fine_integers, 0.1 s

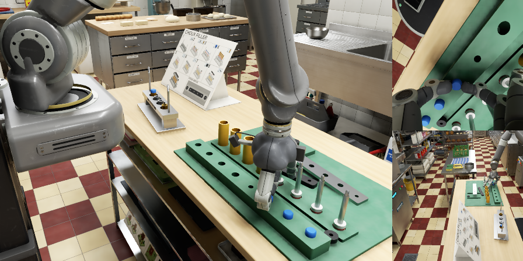R 457 -181 883, 0 0 -100, 83 56 0, 16, tips 0 -23 157, 30 115 166, 0 17 159, -30 118 162. Base. Camera -19 -650 1375, 46 78 -44, 86 -51 0
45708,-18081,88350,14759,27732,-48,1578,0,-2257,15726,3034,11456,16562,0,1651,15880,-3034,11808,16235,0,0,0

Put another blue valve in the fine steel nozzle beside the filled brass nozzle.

45714,-18084,89039,14757,27731,-45,0,0,-1777,15573,3034,10956,16862,0,911,15643,-3034,11008,16835,-2,-1,5
